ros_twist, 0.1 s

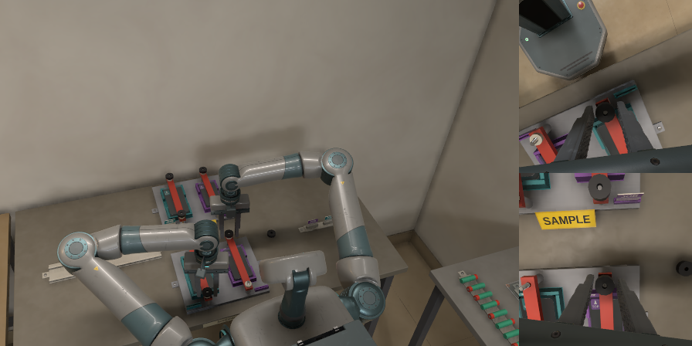R 566 -37 71, 0 0 -100, -27 -96 0, 40. L 363 118 71, 0 1 -100, 36 93 1, 40. Base. Camera -544 415 1379, 68 -34 -65, -41 -91 5

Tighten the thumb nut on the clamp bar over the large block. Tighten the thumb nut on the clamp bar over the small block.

right_twist: {linear: {x: -0.003, y: 0.009, z: 0.003}, angular: {x: 0.00, y: 0.00, z: 1.90}}
right_gripper: {position: 0.040}
left_twist: {linear: {x: 0.000, y: 0.000, z: 0.000}, angular: {x: 0.00, y: 0.00, z: 0.00}}
left_gripper: {position: 0.040}
cmd_vel: {linear: {x: 0.000, y: 0.000}, angular: {z: 0.00}}
